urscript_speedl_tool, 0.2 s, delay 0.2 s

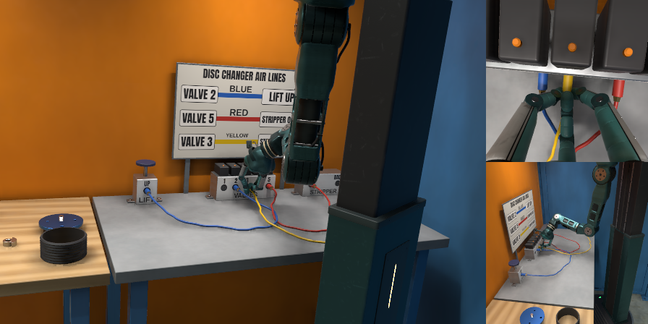R 65 461 1494, -17 94 31, 98 18 -2, 5, tips 0 -11 155, 8 5 153, 10 -6 134. Base. Camera 1356, 2 24 97, 100 -8 0

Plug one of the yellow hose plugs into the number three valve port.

speedl(in_tool([-0.027, 0.012, -0.007, 0.00, 0.00, 0.00]), a=5)
rq_move(246)
set_thumb([0.000, -0.021, -0.009])
set_index([-0.004, -0.001, -0.006])
set_middle([0.000, 0.000, 0.000])
set_base([0.000, 0.000, 0.00])
